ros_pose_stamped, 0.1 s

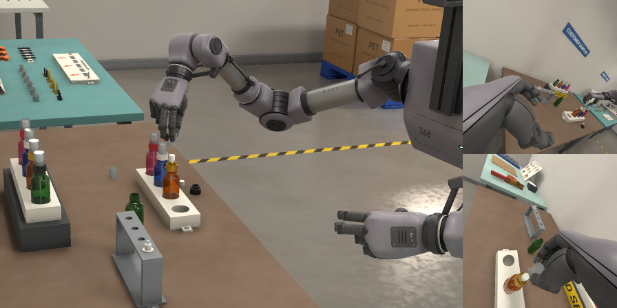R 530 -459 198, 2 0 -100, 77 64 2, 17, tips 15 30 124, 22 62 125, 5 62 125, -12 43 56, -28 40 51. L 501 203 251, -26 -90 -34, -96 28 0, 63, tips 15 -8 124, 24 -85 125, 5 -85 125, -11 -41 66, -27 -38 59. Base. Camera 1327 1052 787, -51 -79 -35, -85 52 5
right_pose: {position: {x: 0.5296, y: -0.4591, z: 0.1985}, orientation: {x: 0.423, y: 0.906, z: 0.007, w: 0.010}}
right_gripper: {position: 0.0171}
right_thumb: {thumb_x: 0.0149, thumb_y: 0.0298, thumb_z: 0.1241}
right_index: {index_x: 0.0218, index_y: 0.0622, index_z: 0.1250}
right_middle: {middle_x: 0.0050, middle_y: 0.0616, middle_z: 0.1251}
right_ring: {ring_x: -0.0118, ring_y: 0.0428, ring_z: 0.0557}
right_little: {little_x: -0.0277, little_y: 0.0398, little_z: 0.0508}
left_pose: {position: {x: 0.5007, y: 0.2027, z: 0.2510}, orientation: {x: 0.492, y: -0.654, z: 0.345, w: 0.458}}
left_gripper: {position: 0.0627}
left_thumb: {thumb_x: 0.0146, thumb_y: -0.0078, thumb_z: 0.1239}
left_index: {index_x: 0.0240, index_y: -0.0855, index_z: 0.1251}
left_middle: {middle_x: 0.0050, middle_y: -0.0854, middle_z: 0.1254}
left_ring: {ring_x: -0.0113, ring_y: -0.0405, ring_z: 0.0659}
left_little: {little_x: -0.0271, little_y: -0.0379, little_z: 0.0594}
base: {forward: 0.0000, left: 0.0000, turn_left: 0.000}

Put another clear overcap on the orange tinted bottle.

right_pose: {position: {x: 0.5292, y: -0.4599, z: 0.1925}, orientation: {x: 0.423, y: 0.906, z: 0.022, w: 0.015}}
right_gripper: {position: 0.0026}
right_thumb: {thumb_x: 0.0161, thumb_y: 0.0421, thumb_z: 0.1207}
right_index: {index_x: 0.0208, index_y: 0.0553, index_z: 0.1230}
right_middle: {middle_x: 0.0050, middle_y: 0.0547, middle_z: 0.1219}
right_ring: {ring_x: -0.0116, ring_y: 0.0420, ring_z: 0.0564}
right_little: {little_x: -0.0275, little_y: 0.0399, little_z: 0.0508}
left_pose: {position: {x: 0.5007, y: 0.2029, z: 0.2511}, orientation: {x: 0.493, y: -0.654, z: 0.345, w: 0.458}}
left_gripper: {position: 0.0630}
left_thumb: {thumb_x: 0.0146, thumb_y: -0.0086, thumb_z: 0.1238}
left_index: {index_x: 0.0242, index_y: -0.0855, index_z: 0.1250}
left_middle: {middle_x: 0.0050, middle_y: -0.0858, middle_z: 0.1253}
left_ring: {ring_x: -0.0115, ring_y: -0.0407, ring_z: 0.0653}
left_little: {little_x: -0.0273, little_y: -0.0378, little_z: 0.0588}
base: {forward: -0.0002, left: -0.0002, turn_left: 0.000}
